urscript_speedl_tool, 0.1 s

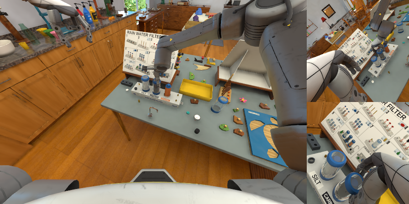R 28 444 556, 1 100 0, 0 0 100, 59, tips 12 13 134, 26 89 135, 7 88 135, -11 43 71. L -300 160 452, 0 100 0, -70 0 -71, 62, tips 12 -12 134, 26 -90 135, 6 -90 135, -11 -43 71. Base. Head 0 50. Camera 592, 0 77 64, 100 0 0

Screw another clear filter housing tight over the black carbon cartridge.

speedl(in_tool([0.000, 0.000, 0.000, 0.00, 0.00, 0.00]), a=5) # right
rq_move(128) # right
set_thumb([0.000, 0.000, 0.000]) # right
set_index([0.000, -0.021, 0.001]) # right
set_middle([0.000, -0.016, 0.000]) # right
set_ring([0.000, 0.000, 0.000]) # right
speedl(in_tool([0.000, 0.000, 0.000, 0.00, 0.00, 0.00]), a=5) # left
rq_move(103) # left
set_thumb([0.000, 0.000, 0.000]) # left
set_index([0.000, 0.000, 0.000]) # left
set_middle([0.000, 0.000, 0.000]) # left
set_ring([0.000, 0.000, 0.000]) # left
set_base([0.000, 0.000, 0.00])
set_head([0.00, 0.00])
